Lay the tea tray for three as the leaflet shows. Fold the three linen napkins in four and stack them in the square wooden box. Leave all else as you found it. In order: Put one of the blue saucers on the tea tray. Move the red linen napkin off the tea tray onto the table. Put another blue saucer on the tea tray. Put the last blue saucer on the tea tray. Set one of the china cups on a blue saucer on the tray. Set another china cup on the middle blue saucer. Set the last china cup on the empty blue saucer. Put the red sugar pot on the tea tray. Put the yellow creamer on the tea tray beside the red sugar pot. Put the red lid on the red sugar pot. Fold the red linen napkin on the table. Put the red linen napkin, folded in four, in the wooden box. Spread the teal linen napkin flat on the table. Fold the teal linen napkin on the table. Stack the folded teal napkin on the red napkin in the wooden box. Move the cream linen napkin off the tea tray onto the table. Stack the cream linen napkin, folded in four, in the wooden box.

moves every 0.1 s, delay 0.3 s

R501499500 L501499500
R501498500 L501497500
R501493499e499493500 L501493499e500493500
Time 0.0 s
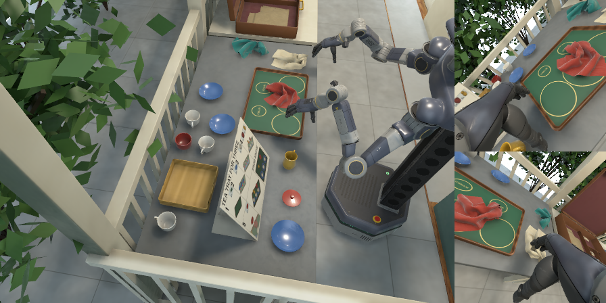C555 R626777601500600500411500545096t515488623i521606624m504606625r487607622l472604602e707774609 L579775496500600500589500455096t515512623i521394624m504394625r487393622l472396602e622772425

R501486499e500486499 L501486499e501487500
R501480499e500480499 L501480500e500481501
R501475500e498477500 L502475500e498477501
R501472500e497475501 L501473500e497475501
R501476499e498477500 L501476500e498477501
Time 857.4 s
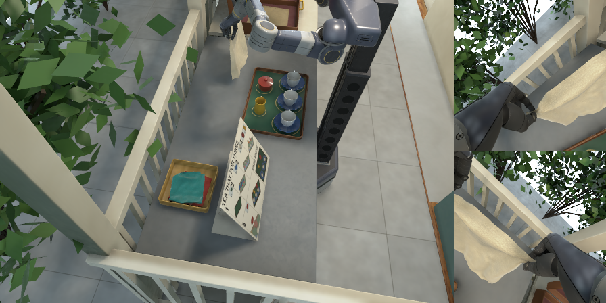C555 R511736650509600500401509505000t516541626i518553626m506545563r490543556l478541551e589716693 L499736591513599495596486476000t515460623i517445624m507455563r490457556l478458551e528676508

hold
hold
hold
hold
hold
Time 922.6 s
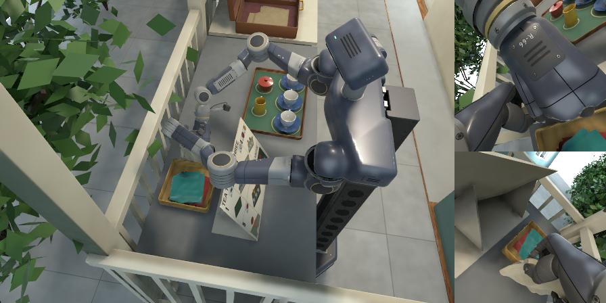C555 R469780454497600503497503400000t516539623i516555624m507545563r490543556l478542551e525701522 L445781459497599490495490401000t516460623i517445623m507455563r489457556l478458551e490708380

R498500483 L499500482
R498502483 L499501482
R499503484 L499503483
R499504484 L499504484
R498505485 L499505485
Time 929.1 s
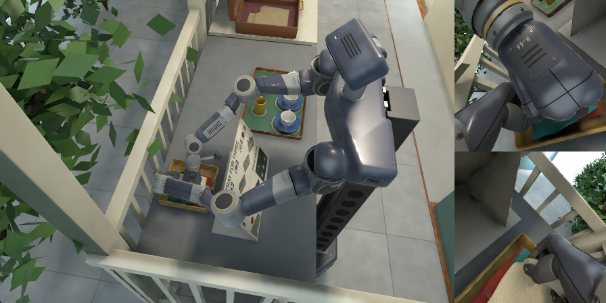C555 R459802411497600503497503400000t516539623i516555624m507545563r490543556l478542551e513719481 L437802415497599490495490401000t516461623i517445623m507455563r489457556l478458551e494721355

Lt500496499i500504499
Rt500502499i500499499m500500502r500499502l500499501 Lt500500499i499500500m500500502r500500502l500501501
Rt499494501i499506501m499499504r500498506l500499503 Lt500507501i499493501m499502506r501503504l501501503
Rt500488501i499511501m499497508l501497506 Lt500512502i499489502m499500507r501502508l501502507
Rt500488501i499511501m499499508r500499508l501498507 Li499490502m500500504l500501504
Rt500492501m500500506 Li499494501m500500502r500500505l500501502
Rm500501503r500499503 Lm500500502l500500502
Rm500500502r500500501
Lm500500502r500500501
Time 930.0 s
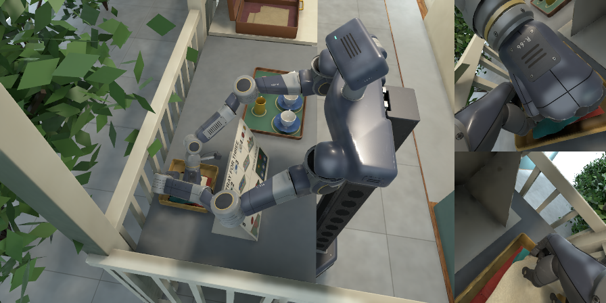C555 R459802411497600503497503400011t515528624i516565625m506543572r490540564l479539558e513719481 L437802415497599490495490401011t515471624i515435626m506456570r490459564l478460556e494721355

Lm500500502l500500501
hold
Lm500500502
Ll501501501
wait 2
R501499500 L501499500
R501498499 L501498499
R501497497 L501497498
R500496496 L501496496
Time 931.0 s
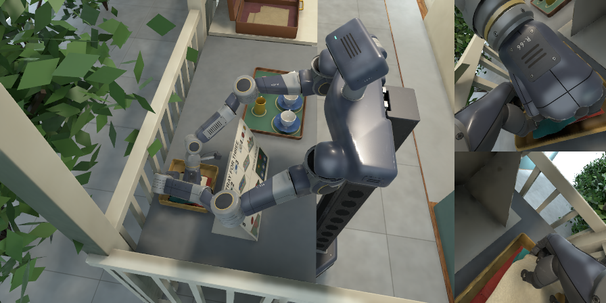C555 R459802411497600503497503400014t515526625i515567625m506543574r490540566l479539559e513719481 L437802415497599490495490401013t515473625i515433626m506456574r490460566l479461560e494721355

R500496496 L501496495
R501496495 L500496495
R501496495 L500496495
R500495496 L500495495
R500494497 L501494496e499495499
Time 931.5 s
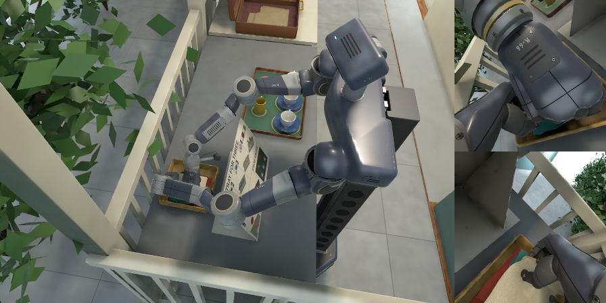C555 R459801409497600503497503400014t515526625i515567625m506543574r490540566l479539559e512718479 L436801413497599490495490401013t515473625i515433626m506456574r490460566l479461560e494721354

R501493497e498495494 L501493497
R502492498 L501491499
R502490501 L502490501
R502489505 L503489504
R503488507 L503488507
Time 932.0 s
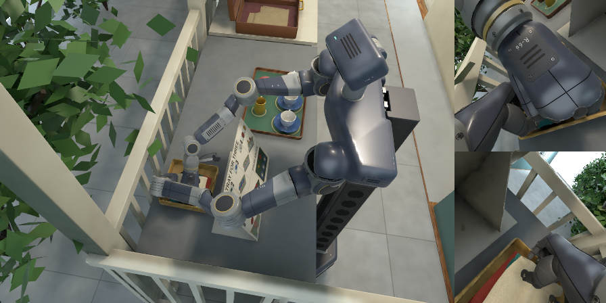C555 R458798406497600504497503400014t515526625i515567625m506543574r490540566l479539559e512716477 L436798411497599490495490401013t515473625i515433626m506456574r490460566l479461560e494718352

R504488509 L503488509
R504488511 L504488512
R505489514 L505489515
R505490517 L505490517
R505491518e501492517 L505491518e496493510
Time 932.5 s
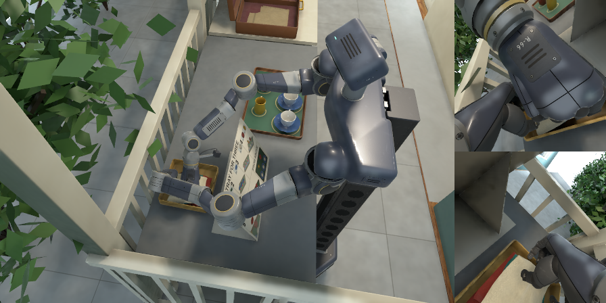C555 R459792410496600503497503400014t515526625i515567625m506543574r490540566l479539559e511711483 L437792414497599490495490401013t515473625i515433626m506456574r490460566l479461560e494715351

R505491519e502493517 L505491519
R505491518e502493515 L505492518
R505493516 L504493516
R504494512 L504495512
R503496508 L503496508
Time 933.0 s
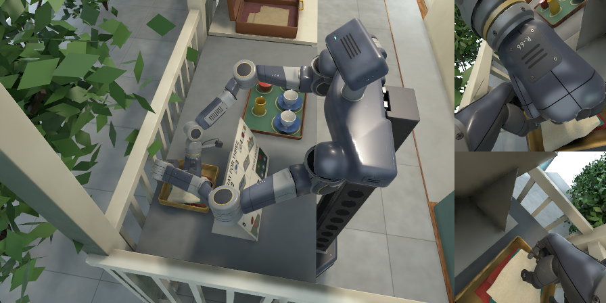C555 R461787418496600503497503400014t515526625i515567625m506543574r490540566l479539559e512706494 L438787423497599490495490401013t515473625i515433626m506456574r490460566l479461560e492711355

L502497504
R502499501
hold
hold
R502496503 L502496503t500501500i500499500
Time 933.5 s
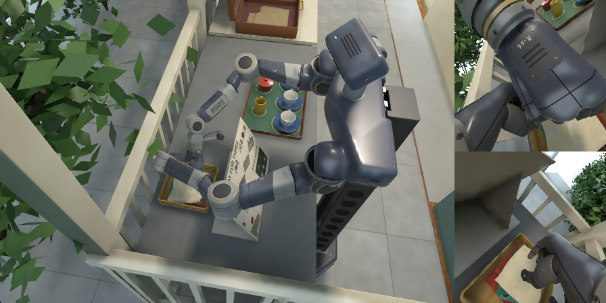C555 R462785423497600503497503400014t515526625i515567625m506543574r490540566l479539559e513705497 L439786428497599490495490401013t515473625i515433626m506456574r490460566l479461560e491710357

R503492507t500498500i500502500 L503491506t500503500i500497500
R504486511 L505485511
R505480515t500496500i500504500 L506480516t500503500i500497500
R506478519t500496500e506485517 L506477520t500503500i500497500e499495507
R506478522t500496500i500504500e507484518 L506477523t500503500e497486513
R507480527t500496500i500504500e510488521 L506479527t500504500i500496500e497484520
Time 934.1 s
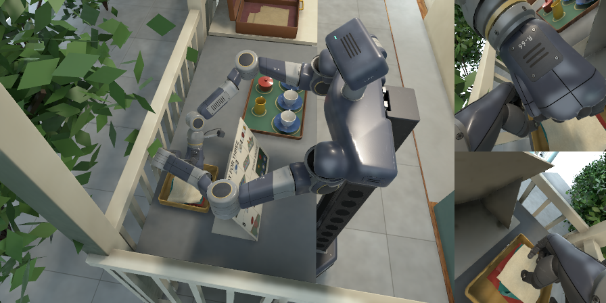C555 R464780427497600503497503400017t515524625i516569625m506543574r490540566l479539559e515701503 L441780432497599490495490401018t515476625i515430626m506456574r490460566l479461560e491707358

R507482532t500496500e512490524 L506482532e496489525
R507487537t500496500i499504500e514492525 L507487537t500505500i500495500e496495529
R507488539t500496500e516496526 L506488540t500503500i500498500e497496534
R507489538t500496500i500504500e516498524 L506490538t500505500i500496500
R506490535500500499500i500503500e515497520 L506490534t500503500
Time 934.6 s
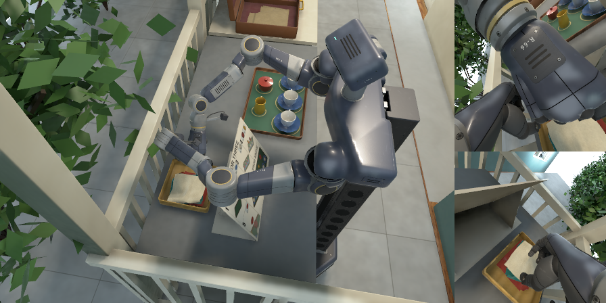C555 R467770443496600503497503400026t515518625i515575625m506543574r490540566l479539559e522693516 L444770448497599490495490401025t515481625i515425626m506456574r490460566l479461560e489701369

R505492525t500497500i500503500e511496513 L505492525t500504500i500496500
R504495515 L504495516
R502498506 L502498506
L501499500
hold
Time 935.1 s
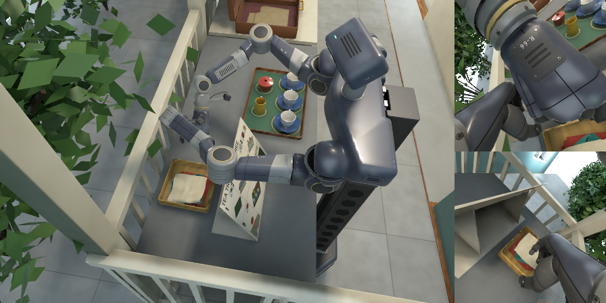C555 R470766459497600503497503400033t515514625i515580625m506543574r490540566l479539559e530691526 L446766465497599490495490401033t515486625i515420626m506456574r490460566l479461560e490700383

R501499499
hold
hold
hold
hold
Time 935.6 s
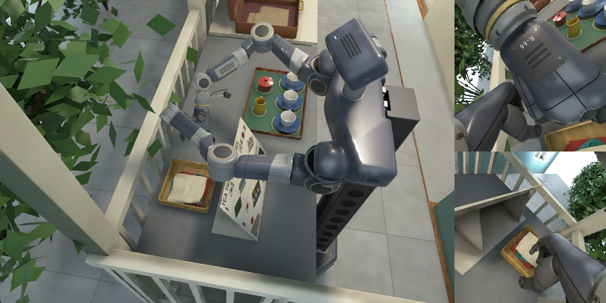C555 R470765460497600503497503400034t515513625i515580625m506543574r490540566l479539559e530691526 L446765465497599490495490401034t515487625i515420626m506456574r490460566l479461560e490700383

hold
B499497500
B496488500
L502499500 B491475500
B487463500
B484453500
B482447500
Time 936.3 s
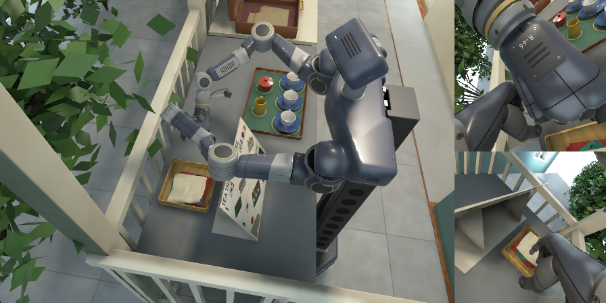C555 R472765463498600504497504400034t515513625i515580625m506543574r490540566l479539559e533691531 L448766468498600491495491401034t515487625i515420626m506456574r490460566l479461560e492700388

B480444500
B481445500
R501500497 B483449500
B485457500
B488467500
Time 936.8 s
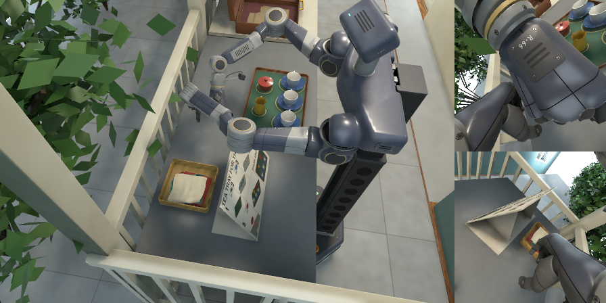C555 R490765494497600503497503400034t515513625i515580625m506543574r490540566l479539559e548691557 L466765499497599490495490401034t515487625i515420626m506456574r490460566l479461560e508700414

B492479500
B496490500
B494495500
B485491500
B473482500
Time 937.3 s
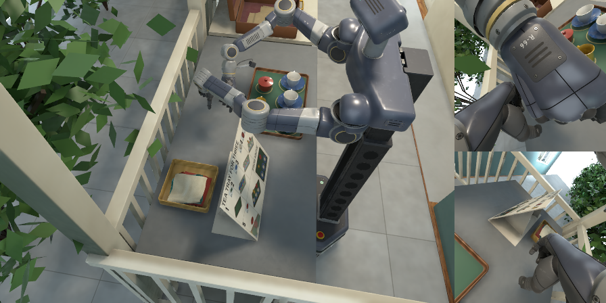C555 R497765506497600503497503400034t515513625i515580625m506543574r490540566l479539559e557691571 L474765511497599490495489401034t515487625i515420626m506456574r490460566l479461560e517700428

B463475500
B455470499
B451467499
B450466500
B451468500
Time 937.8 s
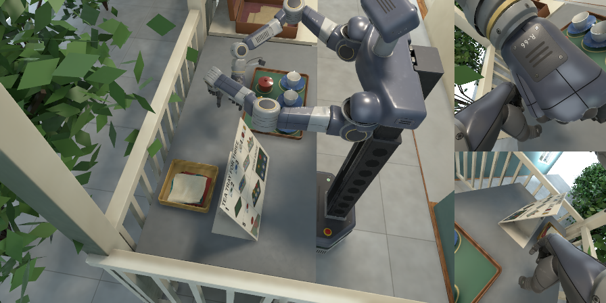C555 R515765512497600503497503400034t515513625i515580625m506543574r490540566l479539559e575691579 L491765517497599490495490401034t515487625i515420626m506456574r490460566l479461560e534699435

B455471500
B462475500
B471480500
B482487500
B493495500
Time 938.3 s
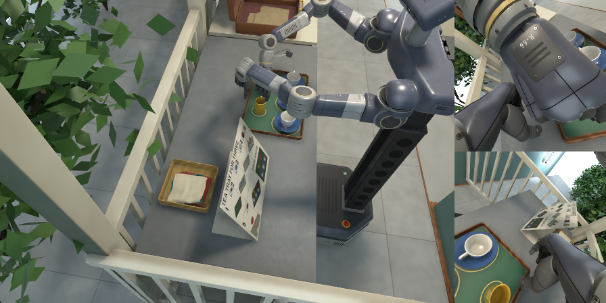C555 R543765524497600503496503400034t515513625i515580625m506543574r490540566l479539559e603691590 L520765529497599490495490401034t515487625i515420626m506456574r490460566l479461560e563700447

hold
hold
hold
L505497500
hold
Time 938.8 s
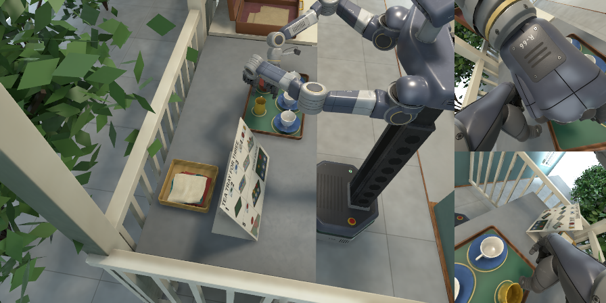C555 R547766525498600503497503400034t515513625i515580625m506543574r490540566l479539559e608692592 L524766531498599490495490401034t515487625i515420626m506456574r490460566l479461560e568700450

hold
hold
hold
hold
hold
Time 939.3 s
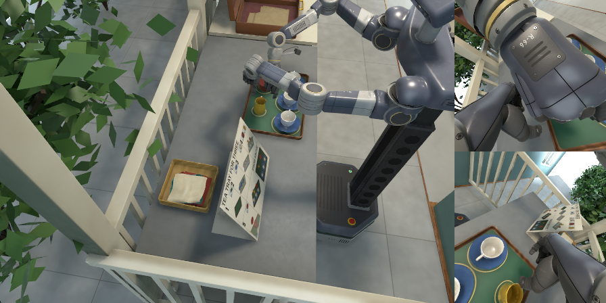C555 R548765526497600503496503400034t515513625i515580625m506543574r490540566l479539559e608691592 L525765531497599490495490401034t515487625i515420626m506456574r490460566l479461560e568700449

R502495500e499498499 L502495499e500498502
R502488500e499491499 L502488499e500491502
R501482499e499485499 L502482499e500485503
R501477499e499481499 L501477499e500481503
R501474499e499479499 L501473499e500479503
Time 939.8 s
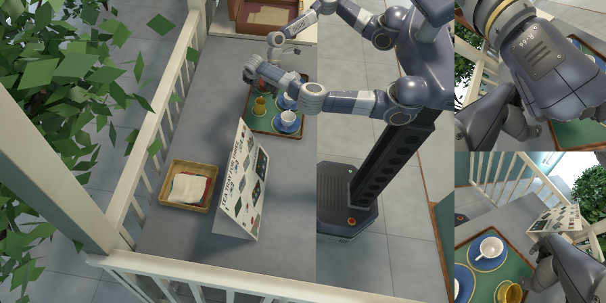C555 R548762526497600503496503400034t515513625i515580625m506543574r490540566l479539559e608689592 L525762531497599490495490401034t515487625i515420626m506456574r490460566l479461560e568697449

R501475499e499478499 L502474499e500479502
R501477499e499479498 L502477499e500479502
R501482499e498484498 L501482499e500484503
R501482500e499484499 L501482499e500484503
R501481500e499483499 L502481499e500483503
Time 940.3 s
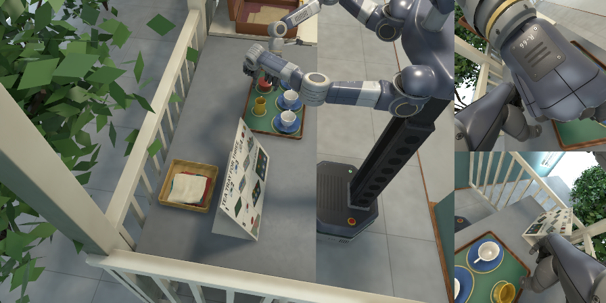C555 R548750526497600503496503400034t515513625i515580625m506543574r490540566l479539559e608677592 L525750531497599490495490401034t515487625i515420626m506456574r490460566l479461560e568685449

R502481499e499484499 L502481499e500484503
R502483499e498486499 L502483499e500486503
R501482499e498483499 L501482499e500484503
R501483499e498482498 L501483499e500483504
R501489499e498488498 L502489499e500488504
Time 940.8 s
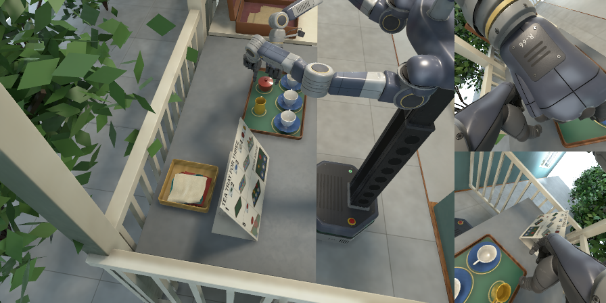C555 R548740526497600503497503400034t515513625i515580625m506543574r490540566l479539559e609667592 L525740531497599490495490401034t515487625i515420626m506456574r490460566l479461560e568675449

L502496499
hold
hold
hold
hold
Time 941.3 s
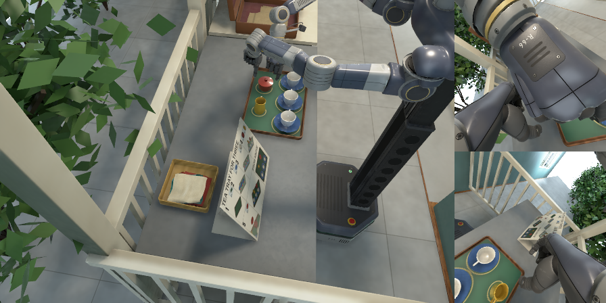C555 R548736526497600503497503400034t515513625i515580625m506543574r490540566l479539559e608662592 L525736531497599490495490401034t515487625i515420626m506456574r490460566l479461560e568670449

hold
hold
hold
hold
hold
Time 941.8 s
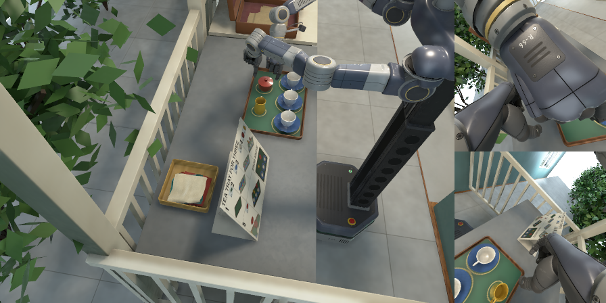C555 R548736526497600503496503400034t515513625i515580625m506543574r490540566l479539559e608661592 L525736531497599490495490401034t515487625i515420626m506456574r490460566l479461560e568670449

hold
hold
hold
hold
hold
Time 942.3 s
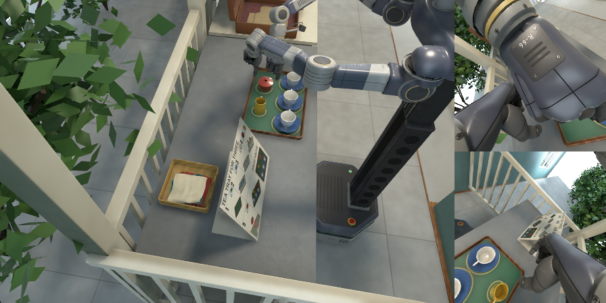C555 R548736526497600503496503400034t515513625i515580625m506543574r490540566l479539559e608661592 L525736531497599490495490401034t515487625i515420626m506456574r490460566l479461560e568670449

done
